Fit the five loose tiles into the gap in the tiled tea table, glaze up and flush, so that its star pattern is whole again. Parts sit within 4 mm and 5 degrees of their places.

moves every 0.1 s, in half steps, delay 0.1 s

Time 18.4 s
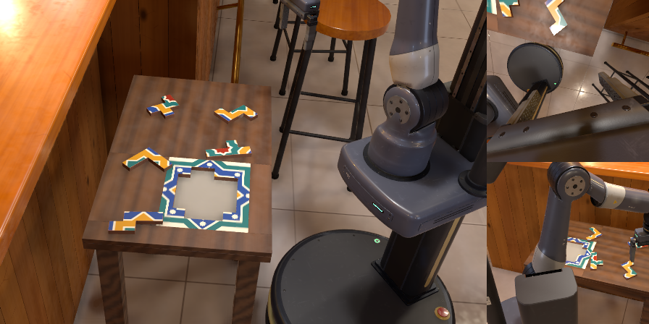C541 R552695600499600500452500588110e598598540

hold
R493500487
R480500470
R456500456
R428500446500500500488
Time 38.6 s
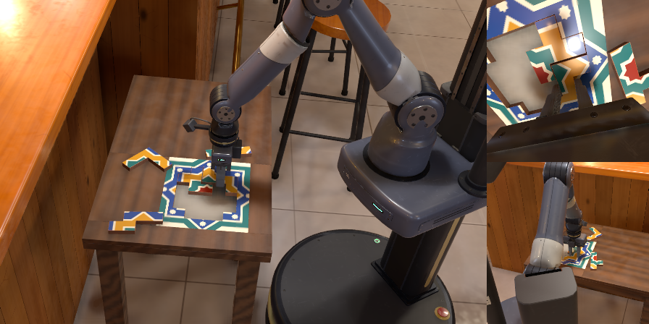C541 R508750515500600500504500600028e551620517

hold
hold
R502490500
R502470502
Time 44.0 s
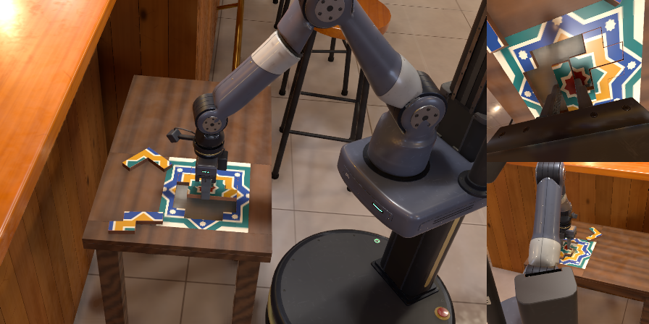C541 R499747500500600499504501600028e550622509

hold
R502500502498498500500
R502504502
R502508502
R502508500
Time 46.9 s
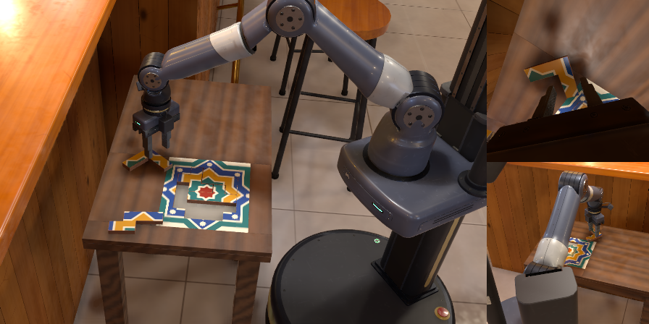C541 R467743529500600499567501574047e538636525

hold
hold
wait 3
R502498498
hold
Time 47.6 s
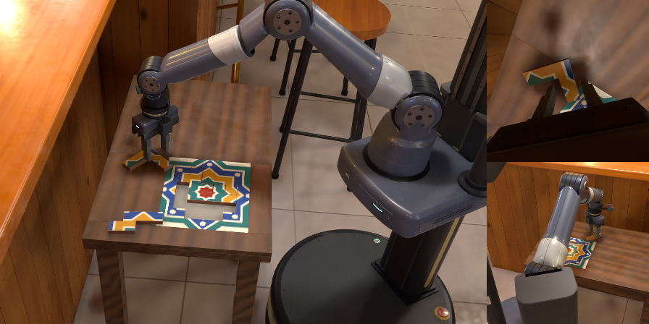C541 R467744529499600499567501574047e537638525

hold
hold
R502510500
R502522502
R502520502
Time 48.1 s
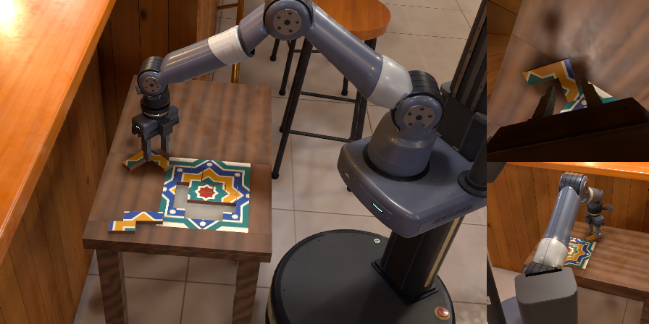C541 R467745529499600499567501574047e536639525

R502510500
hold
hold
R502498500500500498460
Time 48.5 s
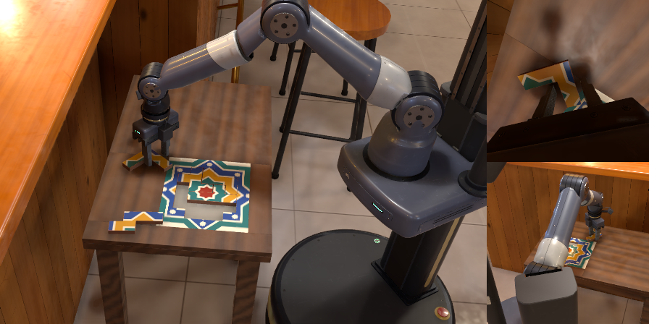C541 R467749529499600499567501574047e535640525

R500498500500500498460
R500498500500500500460
R502498500500500502463
hold
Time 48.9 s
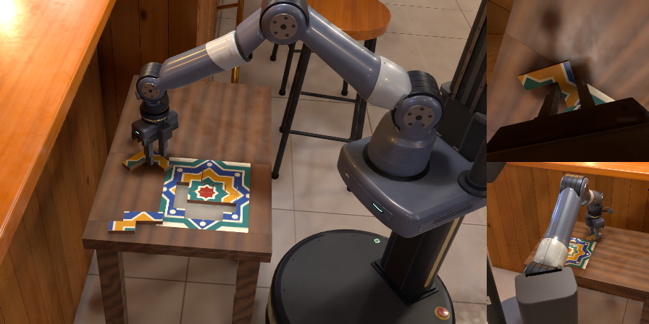C541 R466749529500600499567500574028e535641525

hold
R502496500
R502482500
R502466500
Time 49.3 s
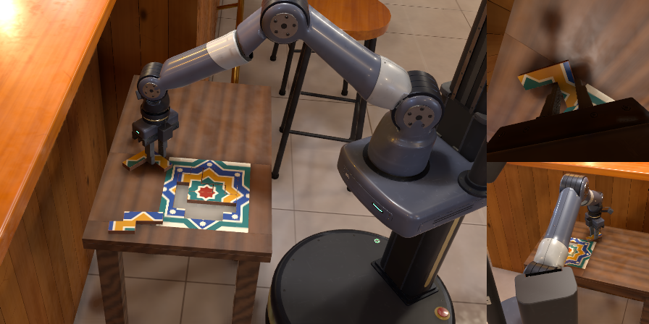C541 R467748529500600499567501574028e535641525

R502452500
R500450500
R500468500
R502488500
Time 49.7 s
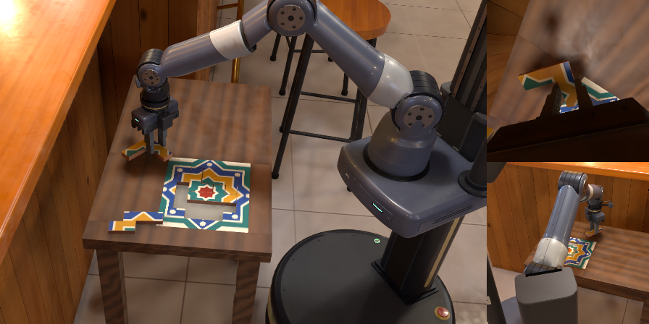C541 R466739529499600499567501574028e538636525

hold
hold
R509496489500488500500
R516496475500474500500
R519496469500456500500
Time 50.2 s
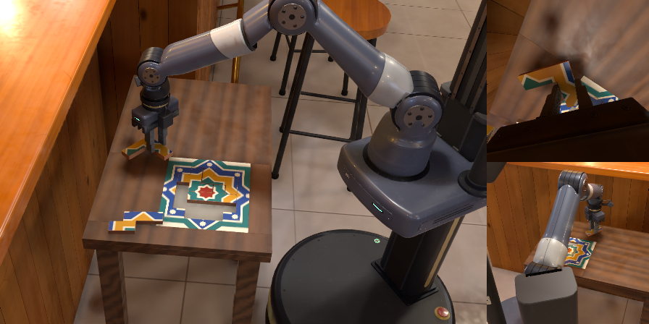C541 R467738528500600499564501576028e539635525

R519496471500440500500
R521496472500430500500
R521496470500424500500
R521498472500424500500
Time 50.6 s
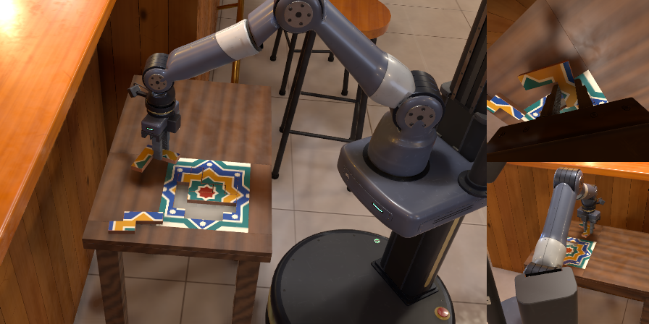C541 R471738522500600499527501596028e541631521

R521498472500424500500
R521498470500424500500
R521498472500422500500
R521500472500422500500
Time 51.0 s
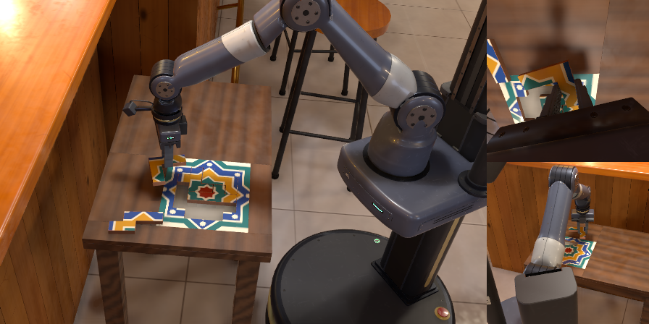C541 R475738515500600500469500595028e543629518

R519500469500422500500
R519502469500422500500
R521504472500422500500
R518508475500426500500
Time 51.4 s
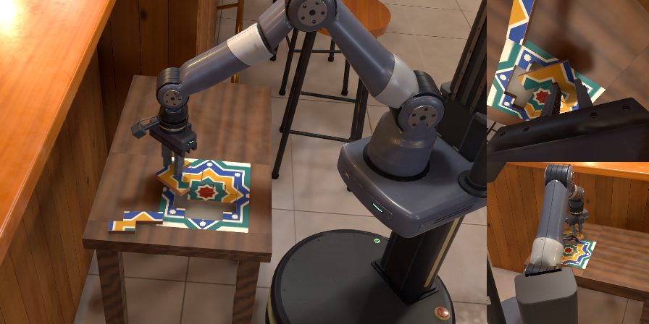C541 R479739509500600500421500561028e545627514

R516510475500434500500
R516516477500444500500
R516522481500456500500
R511528487500474500500
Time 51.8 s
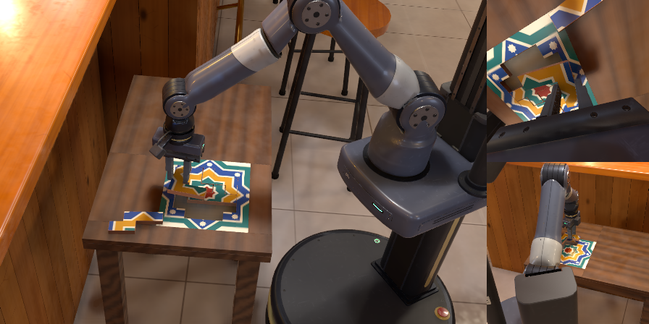C541 R483741503499600500401499515028e545626511

R507528493
R502516498
hold
hold
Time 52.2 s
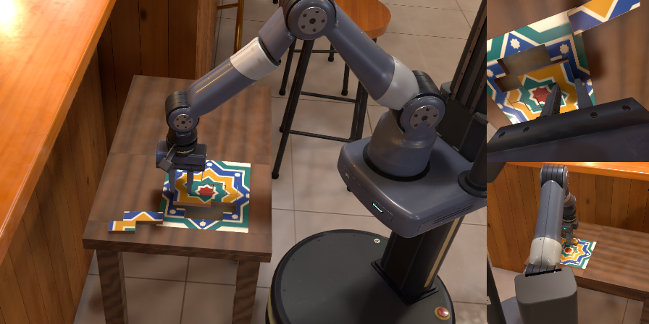C541 R484747501500600500400500504028e544629510

R502498502
hold
hold
hold
R502498502
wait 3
R502500496
R503502492498500500500
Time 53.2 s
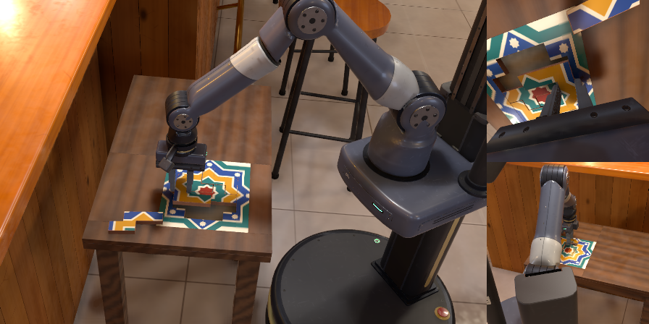C541 R484747501499600500400499504028e544629510

R503504494
R502504498
R502506500
R502508500
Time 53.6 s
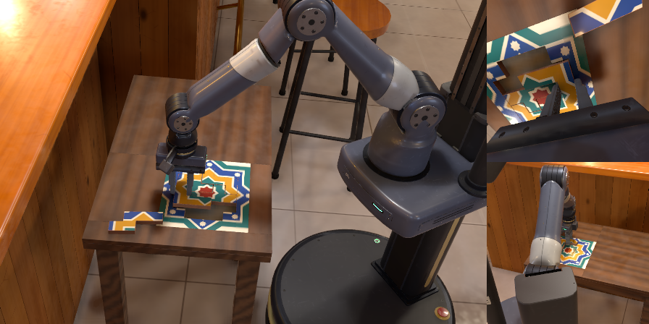C541 R485748500500600500400500504028e543629509

R500508500
R500506500
hold
hold
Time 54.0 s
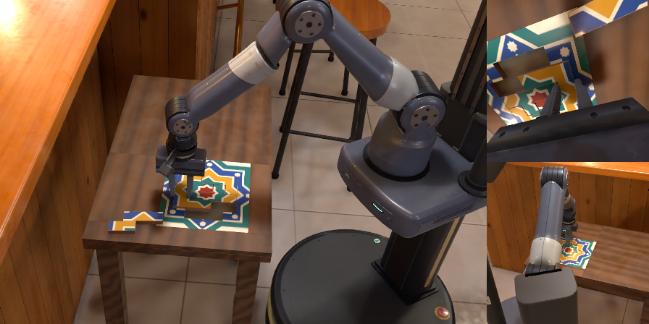C541 R484750500500600500400500504028e542631509

hold
R502498502500500500514
R502498502500500500508
hold
hold
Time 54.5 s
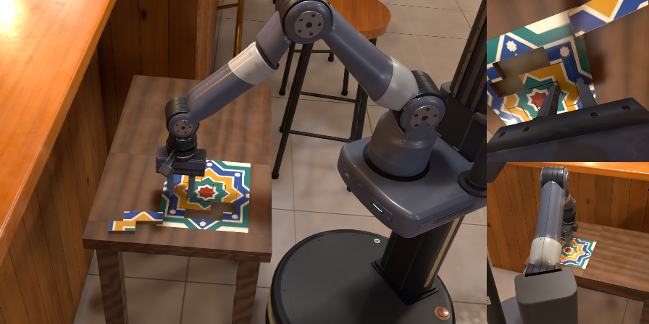C541 R484750500500600500400500504040e542631509

hold
hold
R500488500
R498466498
R485448485500498502540
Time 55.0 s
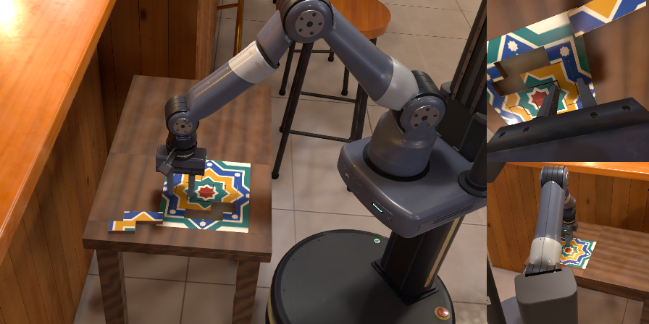C541 R484749500500600500400500504036e542630509

R465440463500494500540
R445450441500490500540
R434476430500490500540
R436502430500490500540
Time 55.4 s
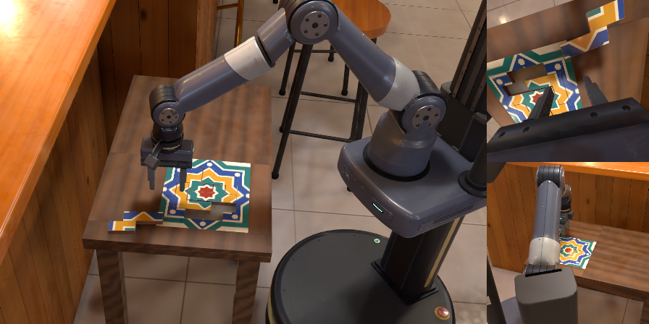C541 R475737491499600500400499499061e544629506

R447520443500492500540
R465528465
R483530483
R497522494
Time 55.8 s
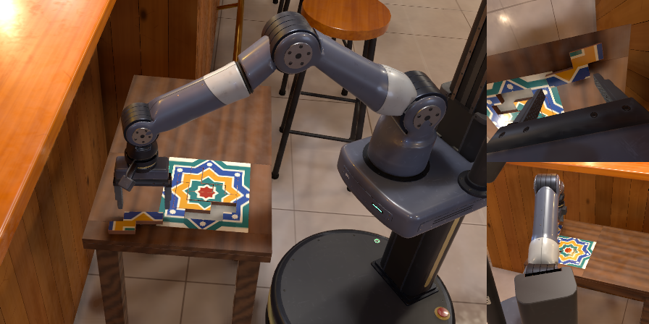C541 R465742480500600500400500494097e537642499

R500510500
hold
hold
hold
